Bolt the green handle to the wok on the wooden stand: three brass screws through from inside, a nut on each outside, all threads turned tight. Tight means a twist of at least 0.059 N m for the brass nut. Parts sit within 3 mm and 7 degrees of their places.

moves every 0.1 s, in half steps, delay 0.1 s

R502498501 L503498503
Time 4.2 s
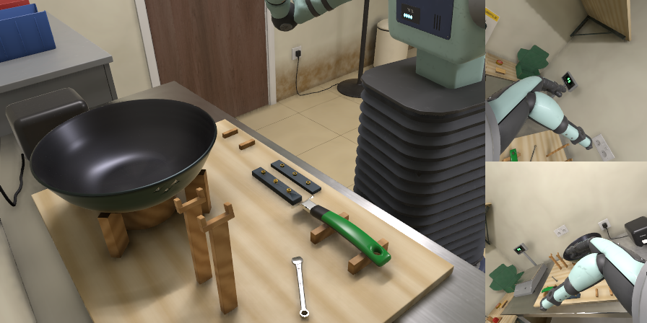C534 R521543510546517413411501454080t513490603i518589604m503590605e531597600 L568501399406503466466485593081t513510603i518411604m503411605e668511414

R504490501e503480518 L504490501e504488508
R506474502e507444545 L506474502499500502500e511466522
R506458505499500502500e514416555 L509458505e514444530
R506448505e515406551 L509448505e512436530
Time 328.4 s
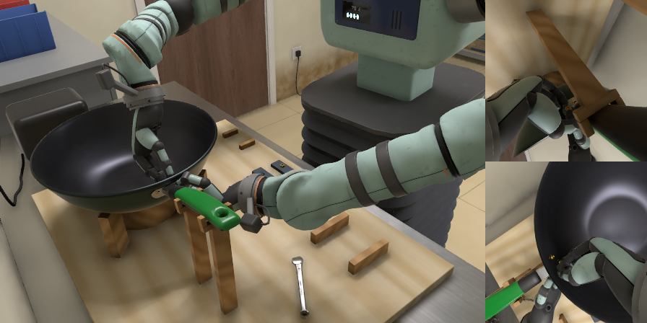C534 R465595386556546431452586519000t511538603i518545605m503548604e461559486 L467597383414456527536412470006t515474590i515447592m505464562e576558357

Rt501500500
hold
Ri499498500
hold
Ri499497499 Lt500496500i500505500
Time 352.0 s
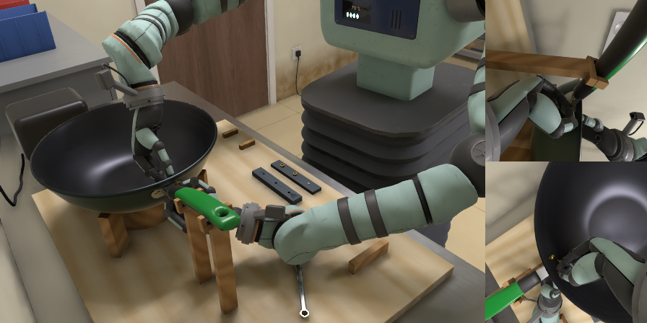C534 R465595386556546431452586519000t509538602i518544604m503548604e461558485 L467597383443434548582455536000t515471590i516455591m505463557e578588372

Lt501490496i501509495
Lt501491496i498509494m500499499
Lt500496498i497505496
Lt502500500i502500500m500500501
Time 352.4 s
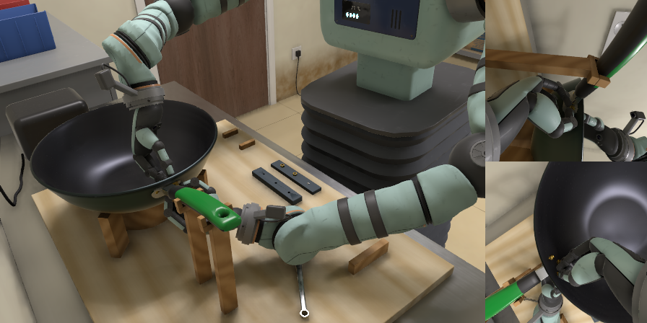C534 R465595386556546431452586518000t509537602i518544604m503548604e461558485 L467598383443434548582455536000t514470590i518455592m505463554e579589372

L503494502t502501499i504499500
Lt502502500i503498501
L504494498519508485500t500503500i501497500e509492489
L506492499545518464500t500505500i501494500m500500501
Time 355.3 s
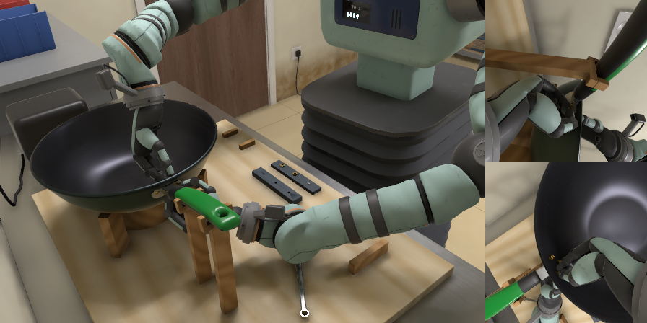C534 R465595386556546431452586519000t509538602i518544604m503548604e461558485 L467597383442434548581454536000t514472591i516455592m505463557e579589372

Lt501491496i502509495m500500498
Lm500500498
Lt501492496i500508495m500500498
Lt501495498i501505498m500500498
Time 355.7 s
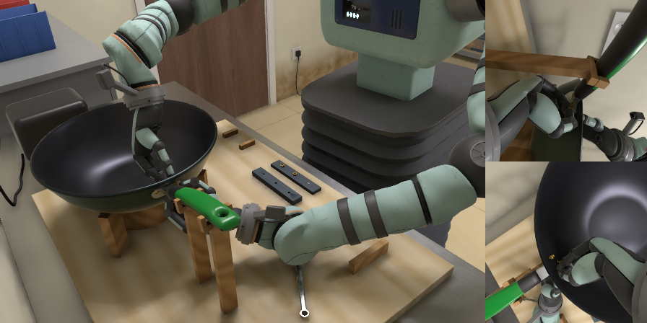C534 R465595386556546431452586519000t509538602i518544604m503548604e461558485 L467598383443433548582456536000t514471591i516455592m505463555e579589373

L504496501t500498499i500502499m500500499
L504494501t500501500i500499500m500500501
hold
Lt500503500i500498500
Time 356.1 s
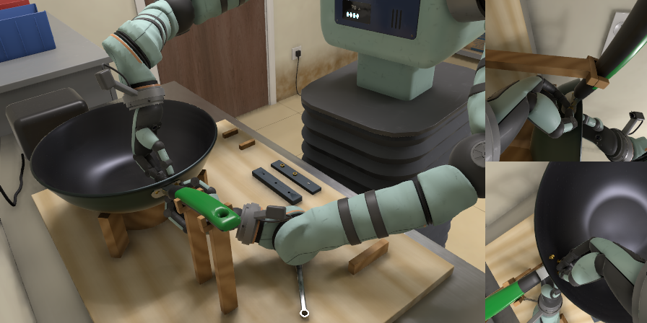C534 R465595386556546431452586519000t509538602i518544604m503548604e461558485 L467597383443433548582455536000t514471591i516454592m506463554e579589372

L504496501519508485500t500503500i500498500
L504496501544520463500t500505500i499496500
L506496502556524450500t500502500i499496500
L506496502560524445500t501500500i499495500m500500503
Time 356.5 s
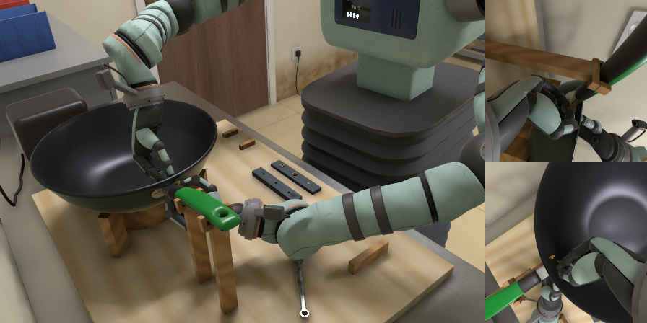C534 R465595386556546431452586519000t509538602i518544604m503548604e461558485 L467597383437434541577440522004t514474591i515452592m506463555e581585368

L503494502558524441500m500500505
L503494502555524441500m500500505
L504494498537514458500m500500504
L502494497515506481500
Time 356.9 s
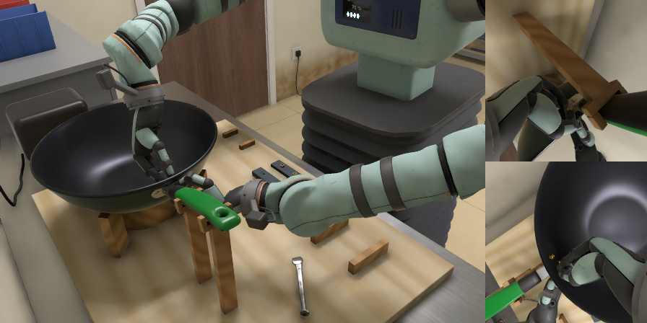C534 R465595386556546431452586519000t509538602i518544604m503548604e461558485 L467597383416453527541413473007t515474591i515447592m506463560e577560357

hold
Lm500500501
Lt500499500i500501500
Lt500495500i501505500
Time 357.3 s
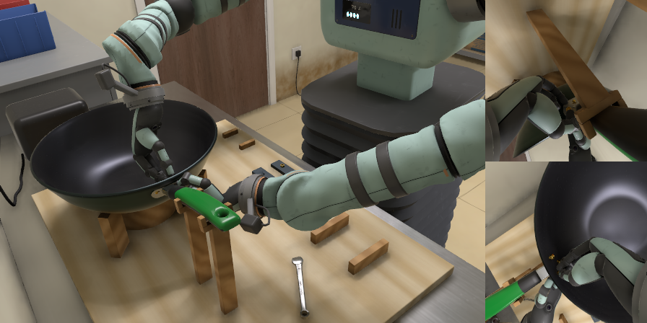C534 R465595386556546431452586519000t509538602i518544604m503548604e461558485 L467597383414456527536412469007t515474591i515447592m506463562e576558357

L502500501
Li501505500
Lt500502500i501505500
Li500505500
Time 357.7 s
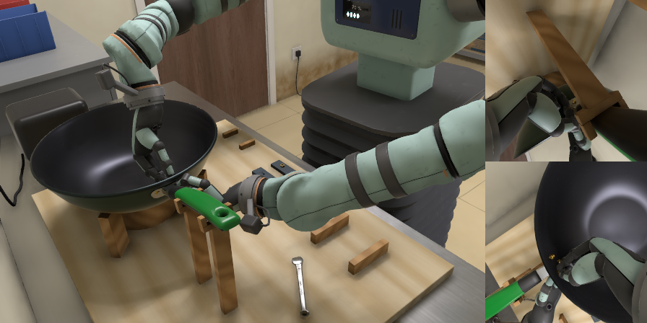C534 R465595386556546431452586519000t509538602i518544604m503548604e461558485 L467598383414456527536412469001t515472591i516453592m506463562e576558357

Lt500500499
L502498501483494519500t500497498i500501498
L500498500460486545500t500494498i500503498m500500498
L501498498446478557500i501503498m500500497
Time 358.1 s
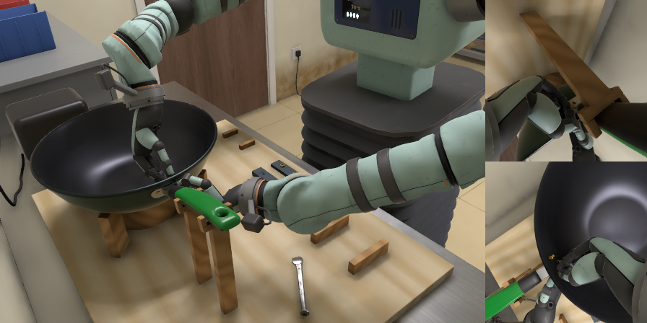C534 R465595386556546431452586519000t509538602i518544604m503548604e461558486 L467598383421447530551415484001t515473590i516455591m506463562e579568359

L501498498442474559500t500494498i501504498
L500498497441474558500t500494497i501505497m500500497
L500498497439472554500t500493497i501506496m500500497
L501498498456478537500i501507496
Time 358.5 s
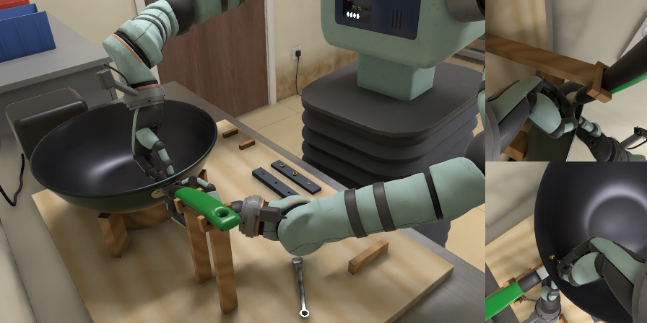C534 R465595386556546431452586519000t509538602i518544604m503548604e461558485 L467597383438434543578442524000t515472591i516454592m506463558e580584367

Lt500492497m500500498
L504498501496498505500t501492496i502508495m500500498
Lm500500498
Lt500494497i501507496m500500498
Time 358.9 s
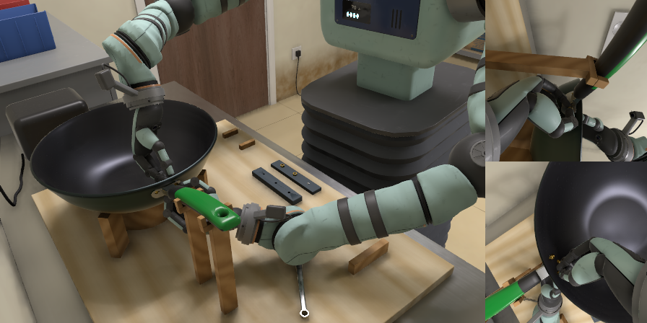C534 R465595386556546431452586519000t509538602i518544604m503548604e461558485 L467598383443434548582456536000t515471591i518454592m506463556e579589372

hold
Lm500499499
L503494500t501498499i500502499m500499500
L504494501t501500500i502500500m500500501
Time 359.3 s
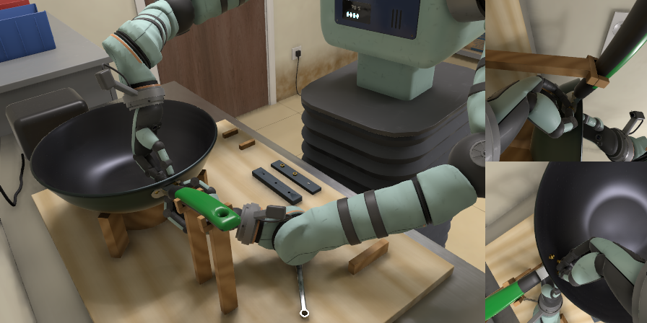C534 R465595386556546431452586519000t509538602i518544604m503548604e461558485 L467598383443434548582456537000t514471591i517454592m506463554e578589372

Lt501502500i502499500
L503494500503500500500t501503500i502498500
L504494498522510481500t501504500i501497500e509490484
L506494499546520460500t500504500i501493500m500500502
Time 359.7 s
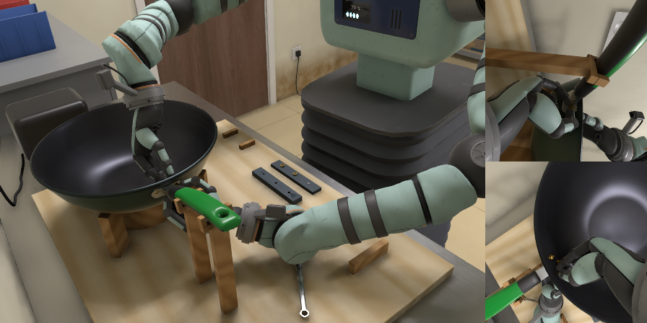C534 R465595386556546431452586518000t509538602i518544604m503548604e461558485 L467597384442433547581453534002t515473590i519453592m506463555e579589372

L506494499559524449500t500501500i500493500
L504494501560526445500i498496500m500500503
L503494502558524441500t499499500i498499500m500500504
L504496501553522440500i497501500m500500504
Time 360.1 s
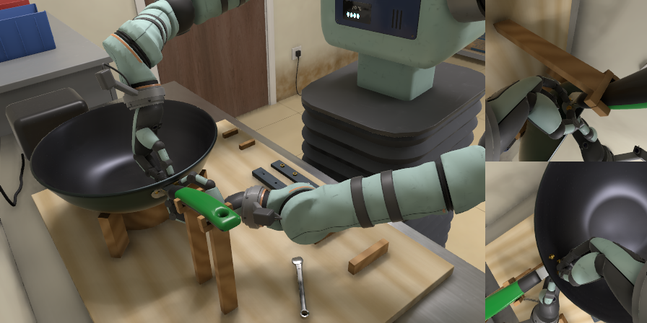C534 R465594386556546431452586519000t510538602i518544604m503548604e461558485 L467597383424442531558419492007t516474590i518446592m506463558e582577362

L504496498536514460500m500500503
L504496498513506483500i498501500m500500502
L503496500
hold
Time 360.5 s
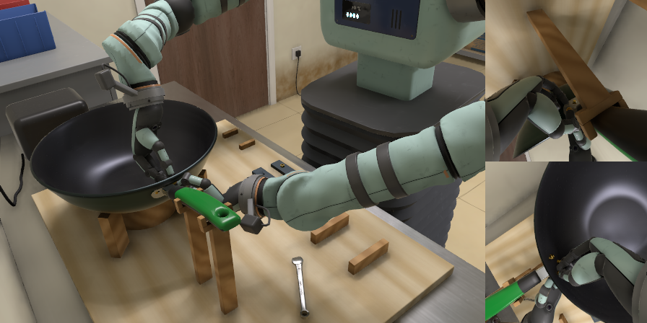C534 R465595386556546431452586519000t509538602i518544604m503548604e461558485 L467597383414456527536412469006t515474590i516447592m506463561e577559357

Lt500499500i500502500m500500501
Lt500496500i500505500
L502500501i500505500
Lt500496500i500505500
Lt500502500i501505500
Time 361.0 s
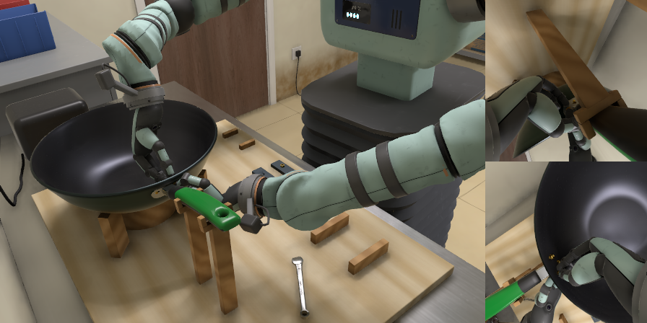C534 R465595386556546431452586519000t510538602i518544604m503548604e461558485 L467598383414456527536412469002t515472591i515451592m506463562e576558357

Li501505499
L502498501499500502500t500499498i500502498
L502498501480492523500t500494498i500504498m500500498
L500498500459484547500i501504498m500500497
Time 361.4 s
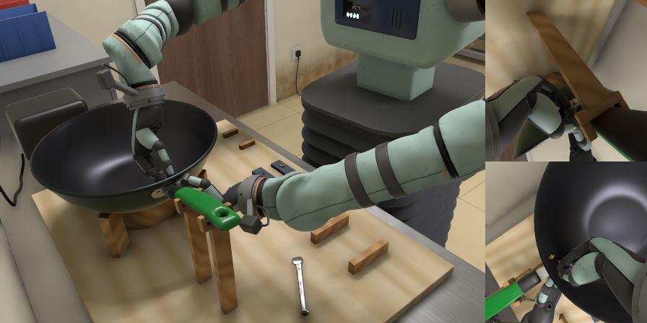C534 R465595386556546431452586519000t509538602i518544604m503548604e461558485 L467598383415454528538412472001t515473590i516455591m506463562e578563358

L501498498446478557500t500493498i501505498
L501498498442476559500i501506496m500500497
L500498497439474557500t500493497i501507496m500500497
L500498497439472554500t500492496i501508495
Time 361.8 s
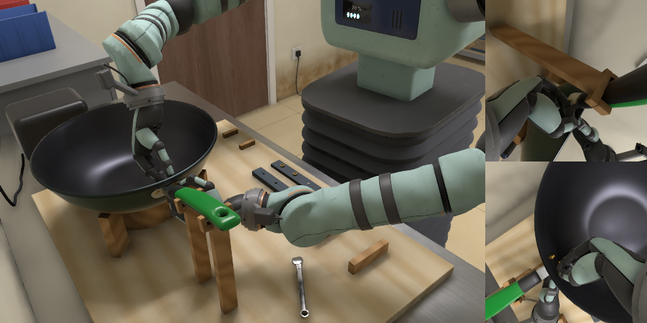C534 R465595386556547431452586519000t509538602i518544604m503548604e461558486 L467597383431437537569428508000t515471590i516455592m506463559e581581365

L503498500459480537500t500491496i502509495m500500497
L503498502486492515500
L503498502498498503500t500490495i502510494m500500497
hold
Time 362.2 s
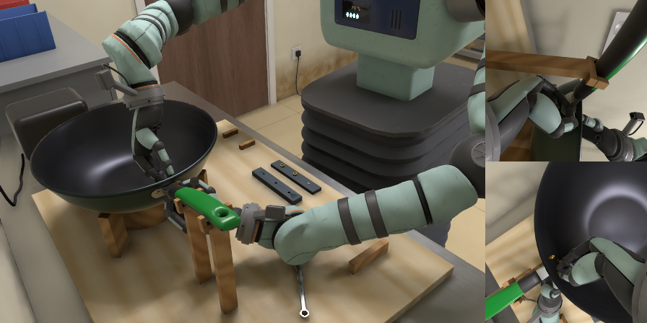C534 R465595386556546431452586519000t509538602i518544604m503548604e461558485 L467597383443433548582456536000t515471591i516455592m506463555e579589372

hold
Lm500499499
Lt500493496i501508495
Lt500497499i500503499m499500500
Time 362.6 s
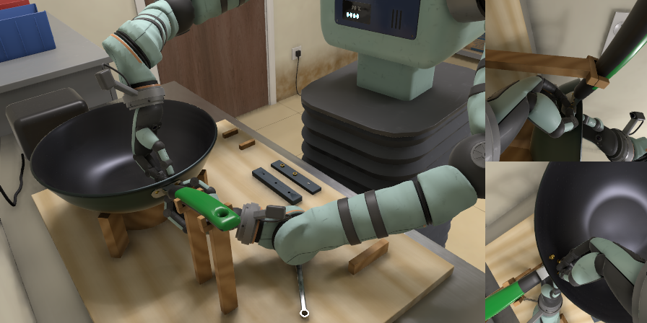C534 R465595386556546431452586519000t509538602i518544604m503548604e461558485 L467598383443434548582455536000t515471591i516455592m506463554e579589372

L504494501t500501500i500499500m500501501
Lt500502500
L504494501504502498500t500503500i500498500
L504494501526512479500t500503500i500497500
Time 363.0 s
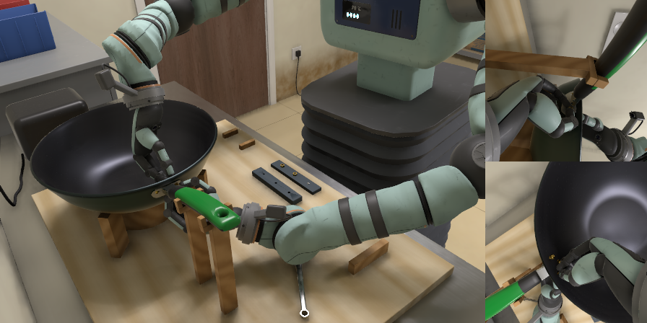C534 R465595386556546431452586519000t509538602i518544604m503548604e461558485 L467597383443433548582455536001t515472591i516454592m506463554e579589372

L503494502550522458500t500504500i500494500m500500501
L505496504559524447500t500501500i499493500m500500504
L506496502558524444500i499496500m500500505
L504494501557524443500m500500505
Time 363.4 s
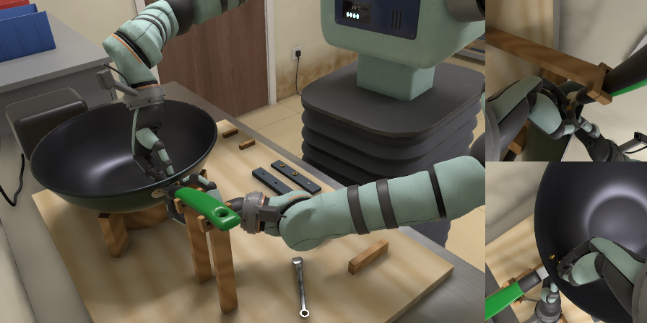C534 R465595386556546431452586519000t509538602i518544604m503548604e461558485 L467597383431437536569428507007t515475591i516449592m506463555e582581365

L503494500551522443500t499499500m499500504
L502494497531512463500m499500503
hold
L503496500501502498500m500500501
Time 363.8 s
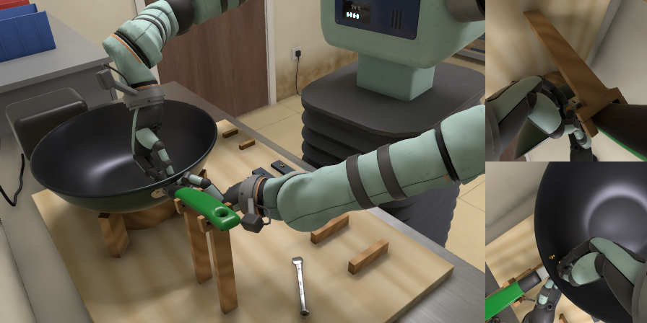C534 R465595386556546431452586519000t509538602i518544604m503548604e461558485 L467598383415455527537412470006t515474591i515447592m505464561e577559357

hold
hold
L502498501t500498500i500503500
Lt500496500i500506500
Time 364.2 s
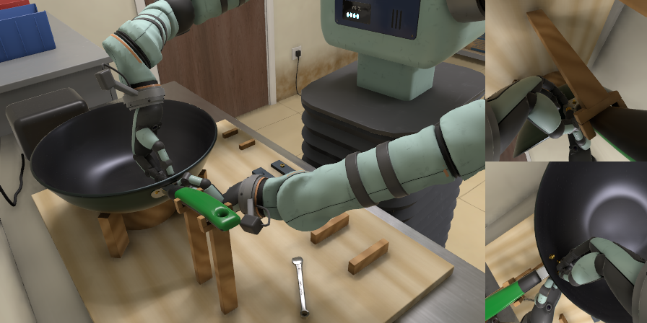C534 R465595386556546431452586519000t509538602i518544604m503548604e461558485 L467597383414456527536412469006t514474591i515447592m505464562e576558357

L502498501
Lt500497500i500506500
Lt500502499i501506499
L502498501496498505500t500501499i500501499
